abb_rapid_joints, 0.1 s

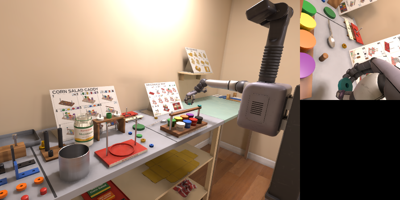R joints 89 55 88 61 -64 -59 -45, 610 -300 991, 0 0 -100, 74 68 0, 21, tips 13 22 104, 20 55 106, 5 57 105, -8 36 47. Torso joints 811. Base. Camera -135 873 1317, 70 -68 -23, -68 -73 6
MoveAbsJ [89.5,55.2,87.6,60.5,-63.6,-58.9,-44.9], vmax, fine, tool0;
g_MoveTo 21.1;
Set_thumb [12.7,22.2,104.3];
Set_index [19.6,55.2,105.7];
Set_middle [5.2,56.7,105.0];
Set_ring [-8.1,35.6,46.6];
Set_torso [811.0];
Set_base [0.0,0.0,0.0];

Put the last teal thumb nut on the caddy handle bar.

MoveAbsJ [89.7,54.9,89.7,59.1,-58.7,-67.2,-58.0], vmax, fine, tool0;
g_MoveTo 6.1;
Set_thumb [13.3,43.4,97.3];
Set_index [18.5,44.2,101.9];
Set_middle [4.7,46.4,101.1];
Set_ring [-8.6,36.1,46.6];
Set_base [0.0,-0.1,0.0];
